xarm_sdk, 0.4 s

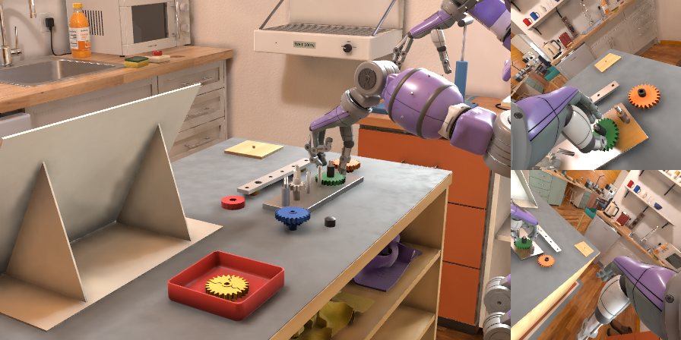R 353 38 215, 0 0 -100, 100 0 0, 96, tips 15 -12 123, 21 106 124, 4 106 125, -13 107 122. L 502 345 55, 0 -1 -100, -96 29 -1, 33, tips 15 -21 124, 24 -70 126, 6 -70 126, -10 -40 63. Base. Camera 208 1703 489, 31 -90 -31, -95 -32 -1
right.set_servo_cartesian([353.4, 38.4, 215.0, -180.0, 0.0, 89.9])
right.set_gripper_position(850)
right.move_thumb(14.9, -12.0, 123.1)
right.move_index(21.1, 105.6, 124.2)
right.move_middle(3.9, 106.3, 125.3)
right.move_ring(-12.5, 106.7, 121.6)
left.set_servo_cartesian([501.9, 345.1, 55.1, -179.7, -0.3, -106.9])
left.set_gripper_position(295)
left.move_thumb(15.4, -21.5, 124.4)
left.move_index(24.3, -69.6, 125.7)
left.move_middle(5.8, -69.9, 125.7)
left.move_ring(-9.7, -40.2, 62.5)
base.move(0.0, 0.0, 0.0)

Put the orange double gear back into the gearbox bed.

right.set_servo_cartesian([353.4, 38.3, 215.0, -180.0, 0.0, 90.0])
left.set_servo_cartesian([498.3, 307.2, 97.7, -179.8, -0.2, -106.6])
left.set_gripper_position(751)
left.move_thumb(15.0, 5.1, 124.5)
left.move_index(23.9, -96.6, 125.8)
left.move_middle(5.8, -97.1, 125.9)
left.move_ring(-9.7, -40.3, 65.5)
